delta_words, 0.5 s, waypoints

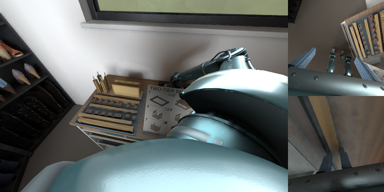R 276 585 510, 30 95 -7, 20 1 98, 21. L -458 176 177, 0 100 0, 74 0 67, 110. Base. Head -42 47. Camera 611, 0 73 68, 100 0 0

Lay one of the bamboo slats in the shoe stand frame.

R left 1 down 1 tipaway 0 open 13 L right 0 B500499500
